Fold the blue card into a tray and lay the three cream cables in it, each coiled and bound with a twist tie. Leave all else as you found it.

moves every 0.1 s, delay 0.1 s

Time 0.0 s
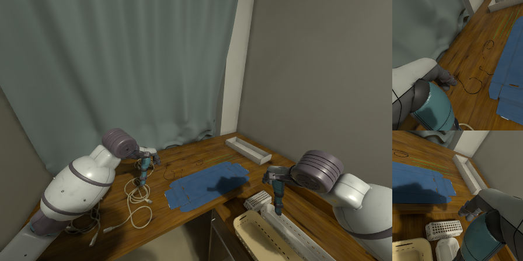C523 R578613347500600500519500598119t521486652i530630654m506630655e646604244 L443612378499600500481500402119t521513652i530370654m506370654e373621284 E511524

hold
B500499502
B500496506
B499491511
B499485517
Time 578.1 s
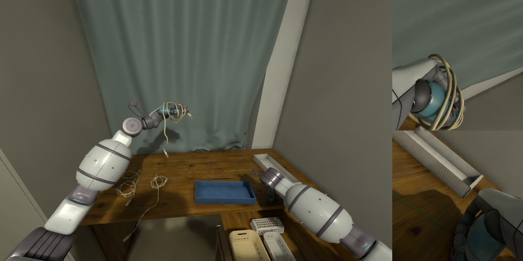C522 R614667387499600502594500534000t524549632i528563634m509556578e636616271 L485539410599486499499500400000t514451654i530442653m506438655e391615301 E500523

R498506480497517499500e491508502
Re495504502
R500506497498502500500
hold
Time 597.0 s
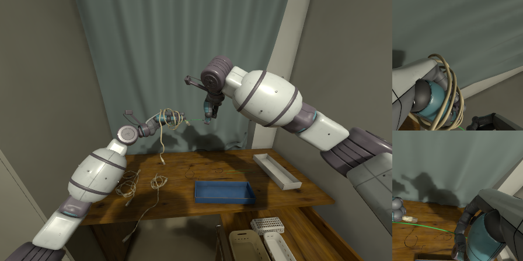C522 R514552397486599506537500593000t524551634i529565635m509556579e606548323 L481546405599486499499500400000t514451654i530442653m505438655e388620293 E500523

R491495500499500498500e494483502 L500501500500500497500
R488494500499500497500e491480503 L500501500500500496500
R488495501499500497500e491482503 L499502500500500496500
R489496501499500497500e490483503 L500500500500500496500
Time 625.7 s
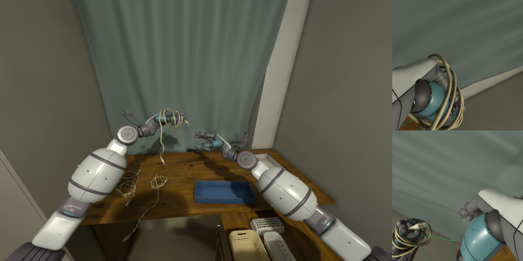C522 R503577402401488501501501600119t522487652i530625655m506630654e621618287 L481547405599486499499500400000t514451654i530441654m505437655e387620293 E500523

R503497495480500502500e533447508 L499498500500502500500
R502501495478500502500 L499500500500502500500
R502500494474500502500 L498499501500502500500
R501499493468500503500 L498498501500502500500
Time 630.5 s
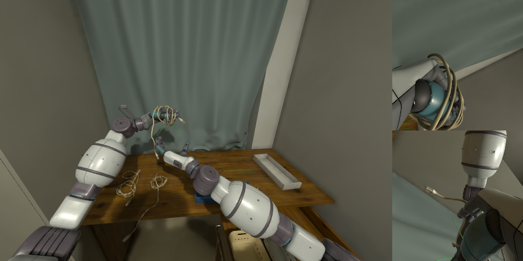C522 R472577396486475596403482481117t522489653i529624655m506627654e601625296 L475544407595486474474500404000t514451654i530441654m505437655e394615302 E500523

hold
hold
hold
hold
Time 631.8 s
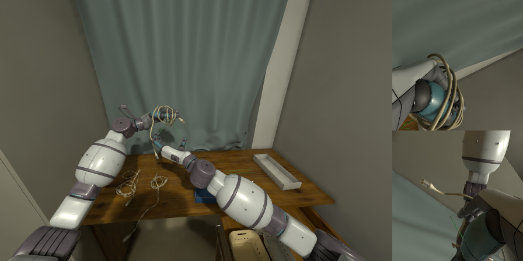C522 R469573400486475596403482481117t522489653i529624655m506627654e597622300 L475544407595486474474500404000t514451654i530441654m505437655e394615302 E500523

R493489517
R495492517
R496494517
R498496511
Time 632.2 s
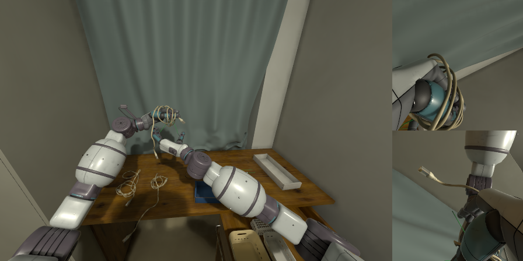C522 R466569409486475596403482481117t522489653i529624655m506627654e593618306 L475544407595486474474500404000t514451654i530441654m505437655e394615302 E500523

R499498504
hold
Rt500503500i500502499m500498500
Rt500506500i500498499m500495500
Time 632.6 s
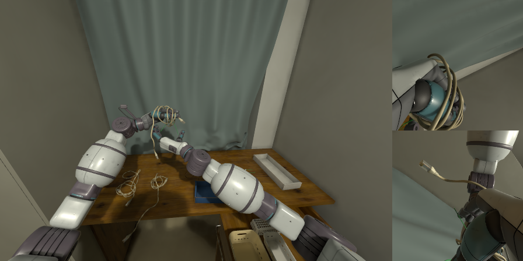C522 R465568410486475596403482481117t522489653i529624655m506627654e592616308 L475544407595486474474500404000t514451654i530441654m505437655e394615302 E500523

Rt500510501i500495499m500491500
Rt500511501i501495499m500489500
Rm500489500
Rt499504498i500495499m500489500
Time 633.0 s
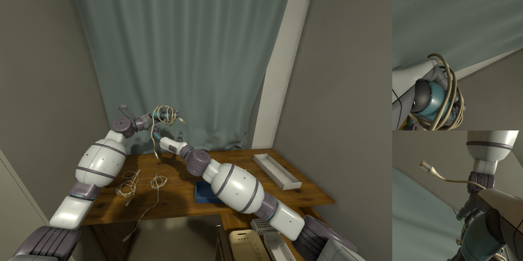C522 R465568410486475596403482481096t522500654i530617655m506617654e592616308 L475544407595486474474500404000t514451654i530441654m505437655e394615302 E500523

Rt499506499i500493499m500489500
Rt500509500i500490500m500489500
Rt500510500i500490500m500489500
Rt500511500i500489500m500489500
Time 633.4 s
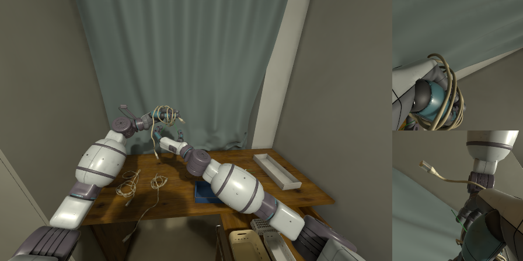C522 R465568410486475596403482481077t521508653i530608655m506603654e592616308 L475544407595486474474500404000t514451654i530441654m505437655e394615302 E500523

Rt500510500i500489500m500489500
Rt500510500i500489500m500489500
Rt500510500i500489500m500489500
Rt500509500i500489500m500489500
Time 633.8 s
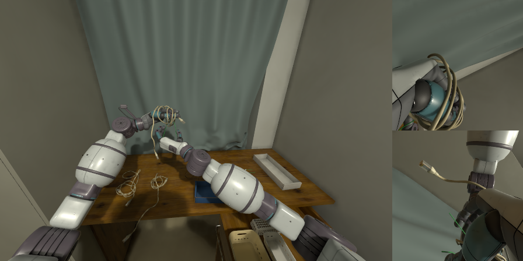C522 R465568410486475596403482481052t521520653i530594655m506590654e592616308 L475544407595486474474500404000t514451654i530441654m505437655e394615302 E500523

Rt500510500i500489500m500488500
Rt500510500i500489500m500495500
Rt500510500m500495500
Rt500511500i500494500m500497500
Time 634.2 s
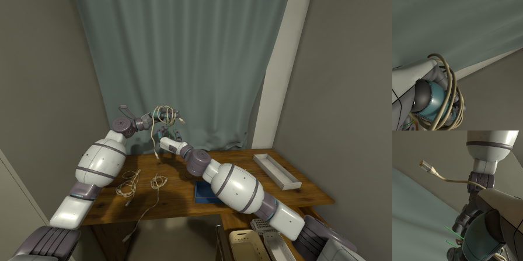C522 R465568410486475596403482481028t521532653i530581655m506578655e592616308 L475544407595486474474500404000t514451654i530441654m505437655e394615302 E500523

Rt500504499i500496499m500497499
Rt501514496i500488497m500493498
Rt502523492i499481494m500489497
Rt503525491i499482494m501489497
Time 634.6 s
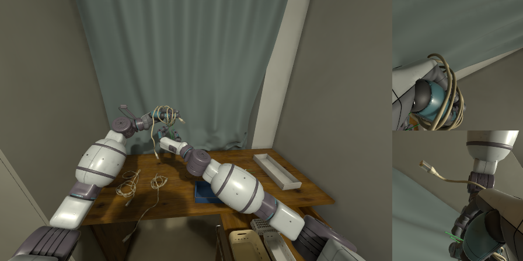C522 R465568410486475596403482481008t522544651i530571653m506573653e592616308 L475544407595486474474500404000t514451654i530441654m505437655e394615302 E500523

Rt502516494
Rt501508498i500493498
Rt501502500i501496499m500500501
Rt501499501i501498500m499501502
Rt500497502
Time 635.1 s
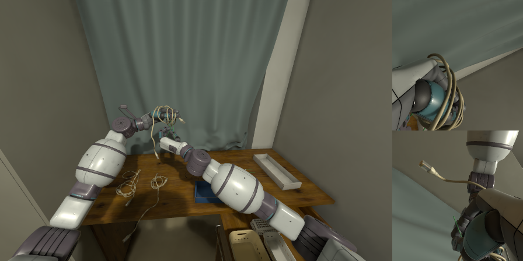C522 R465568410486475596403482481000t522552650i529566652m507565651e592616308 L475544407595486474474500404000t514451654i530441654m505437655e394615302 E500523

Rt500496502i500500501
Rt500496502m500501501
Rt500497501m500500501
hold
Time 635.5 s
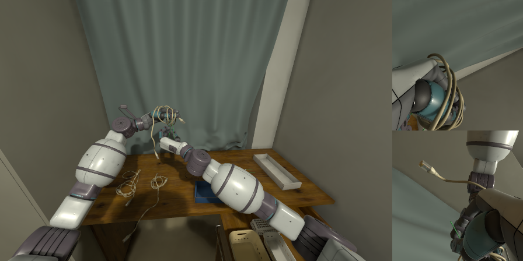C522 R465568410486475596403482481000t522548652i530566653m506566653e592616308 L475544407595486474474500404000t514451654i530441654m505437655e394615302 E500523

R500501500t500498500
Ri500500501
hold
Rt500499501
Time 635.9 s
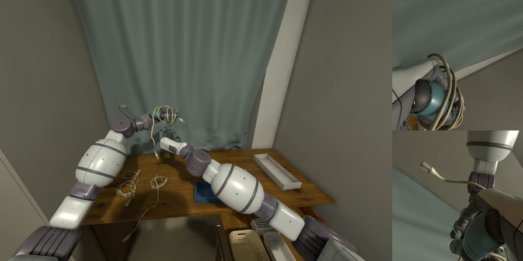C522 R465568410486475596403482481000t522546652i530566654m506566654e592617307 L475544407595486474474500404000t514451654i530441654m505437655e394615302 E500523

R500501500
hold
R499501500m500499500
R499501500t500501500
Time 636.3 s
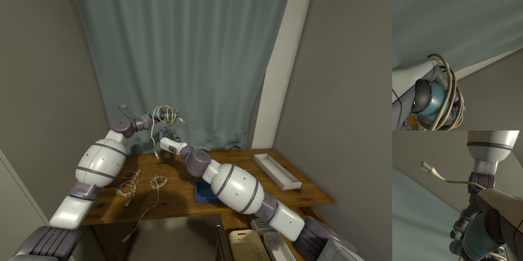C522 R465569410486475596403482481002t521544653i530566655m506566654e592617307 L475544407595486474474500404000t514451654i530441654m505437655e394615302 E500523

hold
R500502500
Ri500499500m500499500
R500501500
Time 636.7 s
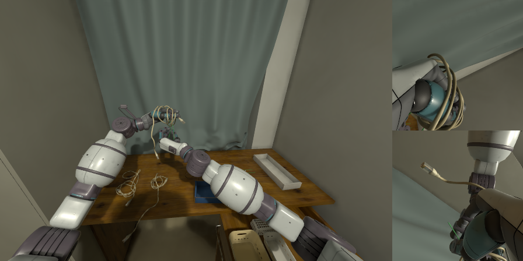C522 R465569410486475596403482481000t521545653i530566655m506565654e592617307 L475544407595486474474500404000t514451654i530441654m505437655e394615302 E500523

R500501500
hold
R500501500
R500501500
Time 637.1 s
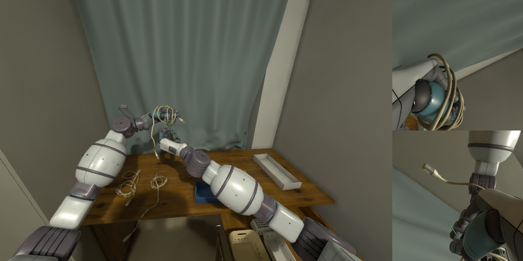C522 R465570411486475596403482481000t521545653i530566655m506564654e592618307 L475544407595486474474500404000t514451654i530441654m505437655e394615302 E500523

hold
R500501500
R499501500t500501500i500504500m500505500
Rt500498500i500507500m500509500
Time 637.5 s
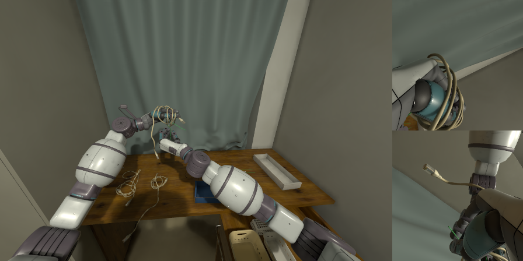C522 R465570411486475596403482481000t521545653i530566655m506564654e591618307 L475544407595486474474500404000t514451654i530441654m505437655e394615302 E500523

R500501500t500495500i500509500m500510500
R500501500
R500502500t500497500
hold
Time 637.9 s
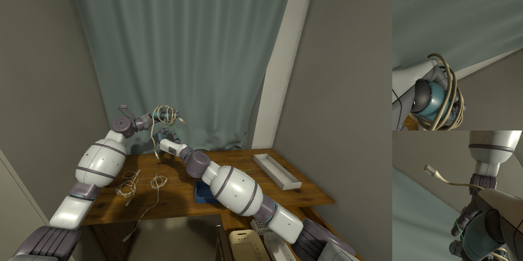C522 R465570411486475596403482481012t521542653i530574654m506574654e591619306 L475544407595486474474500404000t514451654i530441654m505437655e394615302 E500523

R500501500
R500501500
R500502500
hold
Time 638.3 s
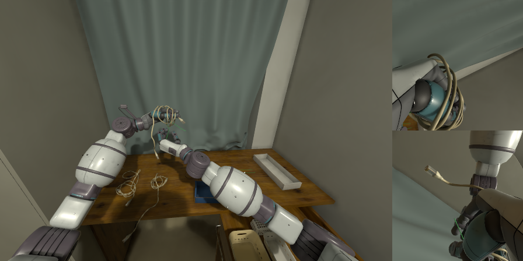C522 R465571411486475596403482481014t521541653i530575654m506575654e591619306 L475544407595486474474500404000t514451654i530441654m505437655e394615302 E500523

hold
hold
hold
hold
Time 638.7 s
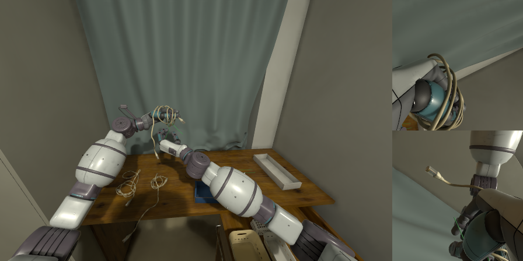C522 R465571411486475596403482481014t521541653i530575654m506575654e591619306 L475544407595486474474500404000t514451654i530441654m505437655e394615302 E500523

R501500499
hold
hold
hold
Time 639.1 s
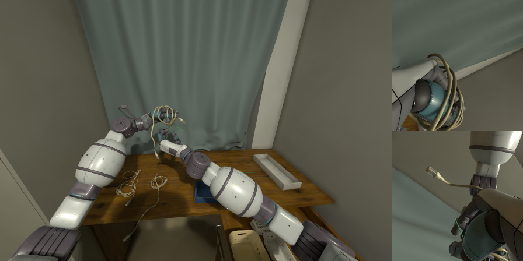C522 R465571410486475596403482481014t521541653i530575654m506575654e591619306 L475544407595486474474500404000t514451654i530441654m505437655e394615302 E500523

hold
hold
hold
hold
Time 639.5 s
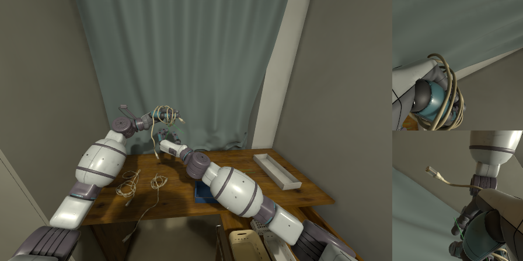C522 R465571410486475596403482481014t521541653i530575654m506575654e591619306 L475544407595486474474500404000t514451654i530441654m505437655e394615302 E500523

hold
hold
Rt500498500i500503500m500503500
Rt500494500i500506500m500506500
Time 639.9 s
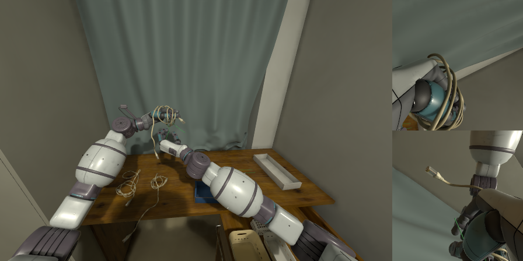C522 R465571410486475596403482481014t521541653i530575654m506575654e591619306 L475544407595486474474500404000t514451654i530441654m505437655e394615302 E500523

Rt500491500i500509500m500509500
Rt500489500i500511500m500511500
Rt500488500i500511500m500511500
Rt500488500i500511500m500511500
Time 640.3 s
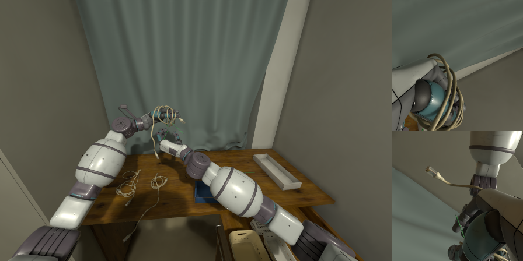C522 R465571410486475596403482481031t521533653i530584654m506584654e591619306 L475544407595486474474500404000t514451654i530441654m505437655e394615302 E500523

Rt500488500i500511500m500511500
Rt500488500i500511500m500511500
Rt500488500i500511500m500511500
Rt500489500i500511500m500511500
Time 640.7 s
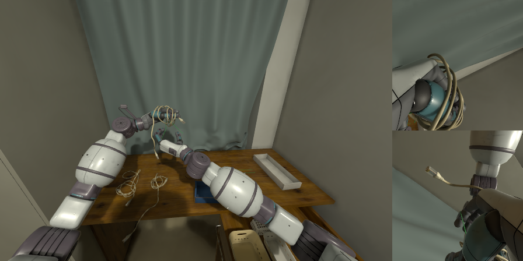C522 R465571410486475596403482481055t521520653i530596654m506596654e591619306 L475544407595486474474500404000t514451654i530441654m505437655e394615302 E500523

Rt500489500i500511500m500512500
Rt500489500i500511500m500512500
Rt500488500i500511500m500511500
Rt500488500i500511500m500511500
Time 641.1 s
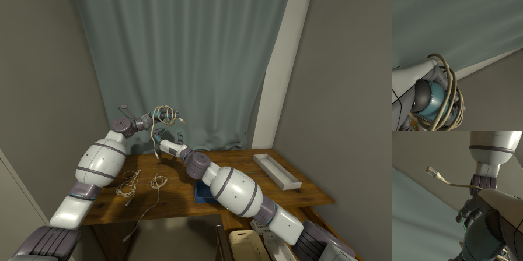C522 R465571410486475596403482481087t521505653i530611655m506612654e591619306 L475544407595486474474500404000t514451654i530441654m505437655e394615302 E500523

Ri500508500
hold
hold
hold
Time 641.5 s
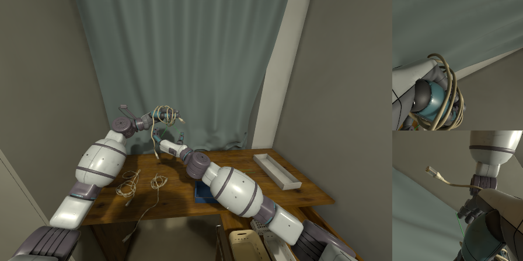C522 R465571410486475596403482481110t521493653i530623655m506623654e591619306 L475544407595486474474500404000t514451654i530441654m505437655e394615302 E500523

hold
hold
hold
hold
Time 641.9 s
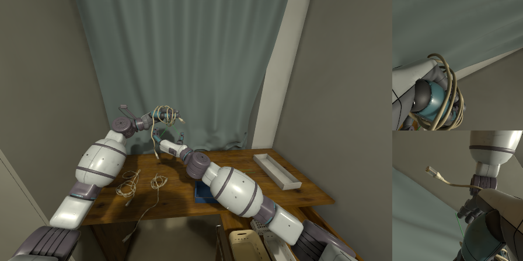C522 R465571410486475596403482481110t521493653i530623655m506623654e591619306 L475544407595486474474500404000t514451654i530441654m505437655e394615302 E500523

hold
hold
hold
hold
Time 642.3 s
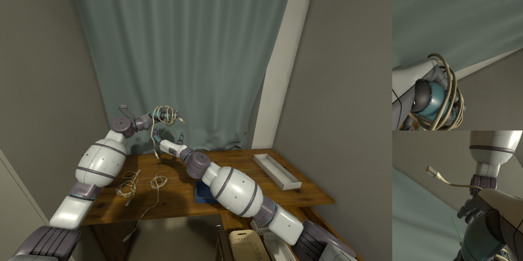C522 R465571410486475596403482481110t521493653i530623655m506623654e591619306 L475544407595486474474500404000t514451654i530441654m505437655e394615302 E500523

hold
R500501500
R500501499
R500501498
R500501497
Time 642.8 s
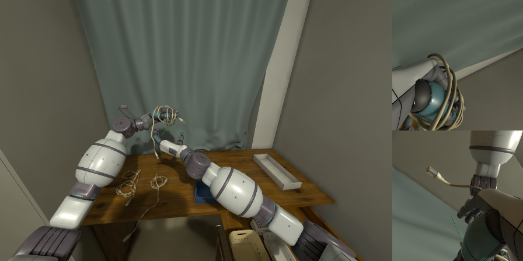C522 R465572410486475596403482481110t521493653i530623655m506623654e591620306 L475544407595486474474500404000t514451654i530441654m505437655e394615302 E500523

R499501496
R499502495
R499502494
R500503494
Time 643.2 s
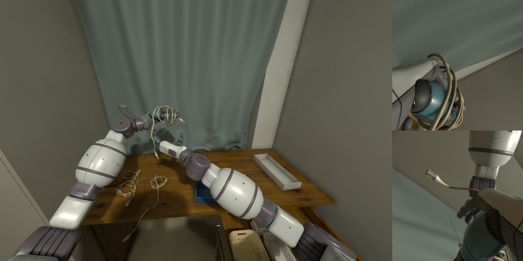C522 R465572409486475596403482481110t521493653i530623655m506623654e591620305 L475544407595486474474500404000t514451654i530441654m505437655e394615302 E500523

R500502494
R500502494
R500502493
R501503493
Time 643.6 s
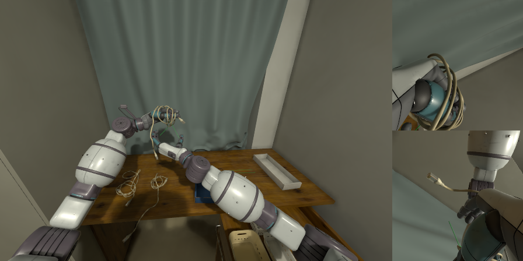C522 R465573406486475596403482481110t521493653i530623655m506623654e592622304 L475544407595486474474500404000t514451654i530441654m505437655e394615302 E500523

R501503493
R502502493
R502501493
R502501494
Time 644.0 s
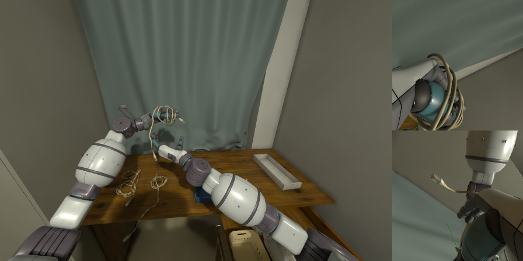C522 R465574403486475596403482481110t521493653i530623655m506623654e593623302 L475544407595486474474500404000t514451654i530441654m505437655e394615302 E500523

R502502494
R502502494
R503502493
R503502493
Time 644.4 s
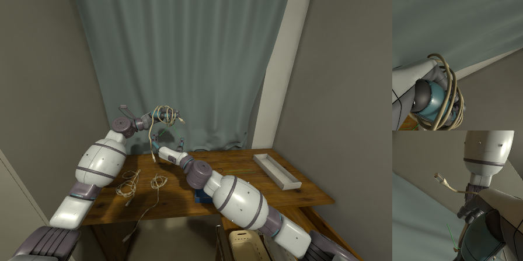C522 R466575400486475596403482481110t521493653i530623655m506623654e594624300 L475544407595486474474500404000t514451654i530441654m505437655e394615302 E500523

R503503494
R502502494e506499498
R502501494e506498498
R502501494e504500498
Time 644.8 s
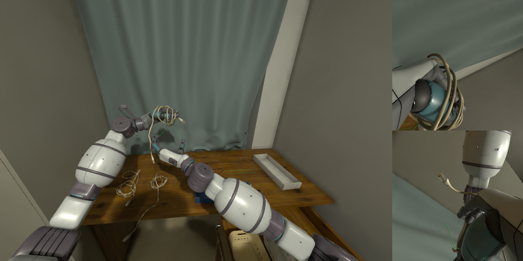C522 R467576398486476596403482481110t521493653i530623655m506623654e596625299 L475544407595486474474500404000t514451654i530441654m505437655e394615302 E500523

Re502501498
hold
hold
R500500500
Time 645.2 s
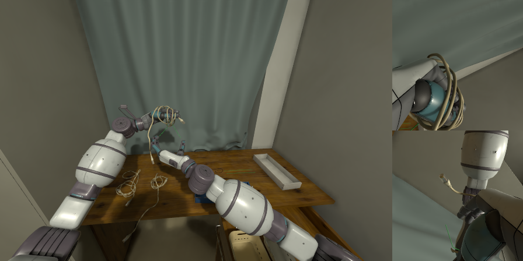C522 R468576396486475596403482481110t521493653i530623655m506623654e597625298 L475544407595486474474500404000t514451654i530441654m505437655e394615302 E500523

hold
hold
hold
hold
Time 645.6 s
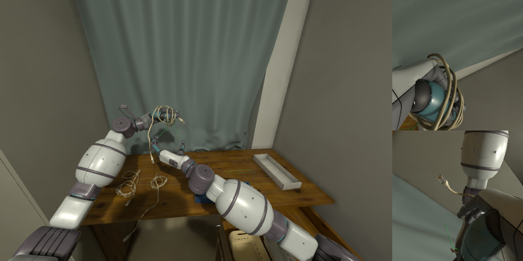C522 R468576396486475596403482481110t521493653i530623655m506623654e597625298 L475544407595486474474500404000t514451654i530441654m505437655e394615302 E500523

hold
hold
hold
hold
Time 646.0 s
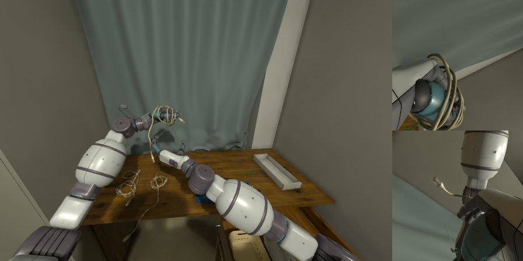C522 R468576396486475596403482481110t521493653i530623655m506623654e597625298 L475544407595486474474500404000t514451654i530441654m505437655e394615302 E500523

hold
hold
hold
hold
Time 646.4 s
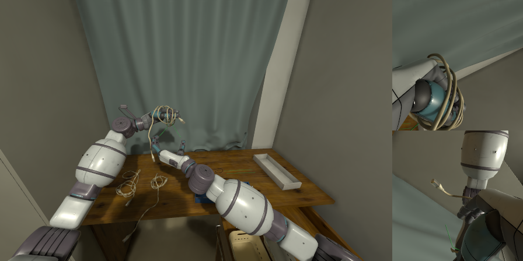C522 R468576396486475596403482481110t521493653i530623655m506623654e597625298 L475544407595486474474500404000t514451654i530441654m505437655e394615302 E500523

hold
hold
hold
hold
